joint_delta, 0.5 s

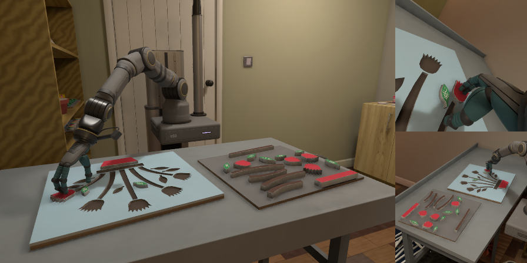R joints 47 55 11 71 -35 21 33, 526 -398 34, 0 -1 -100, 67 -74 1, 58, tips 13 4 105, 17 75 105, 3 75 105. Torso joints 523. Base. Camera 1215 -286 329, -92 31 -24, 33 94 -2

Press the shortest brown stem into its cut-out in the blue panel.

R515475524495515538474500t500500500i500500500m500499500 B500500500
